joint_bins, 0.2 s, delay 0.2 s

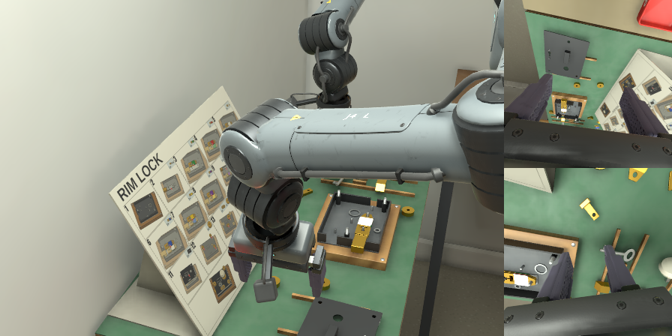R joints 73 33 -109 107 -67 -23 -39, 363 -146 89, 0 -1 -100, 36 -93 1, 45. L joints 83 90 -105 119 -60 9 27, 321 378 208, 1 -38 -92, 100 1 1, 94. Torso joints 594. Base. Camera 124 1078 826, 27 -81 -52, -95 -31 -2

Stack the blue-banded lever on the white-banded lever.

123 138 143 104 126 138 180 122 128 128 128 128 128 128 128 255 128 128 128 128
